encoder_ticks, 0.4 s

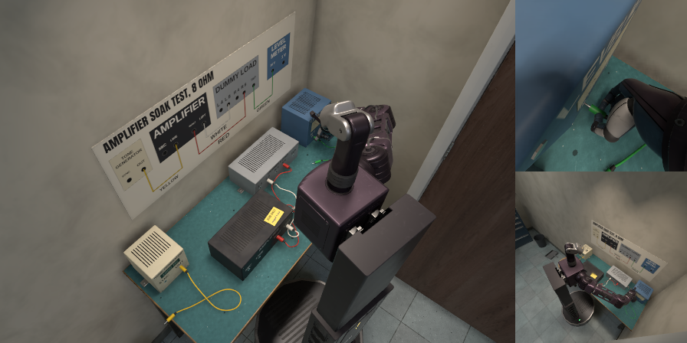R joints 63 60 -99 65 69 -42 106, 506 -437 40, 18 41 -89, 20 -91 -37, 1, tips 15 28 90, 15 47 92, 5 37 53, -8 36 47, -18 35 43. Torso joints 781. Base. Camera -248 457 1234, 51 -37 -78, -60 -80 -2
2761,2727,919,2788,2837,1567,3255,1,15,28,90,15,47,92,5,37,53,-8,36,47,-18,35,43,781,0,0,2048

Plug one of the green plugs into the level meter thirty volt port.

2762,2714,922,2769,2845,1565,3245,0,17,44,82,19,31,80,5,37,54,-9,36,47,-18,35,43,781,0,0,2048
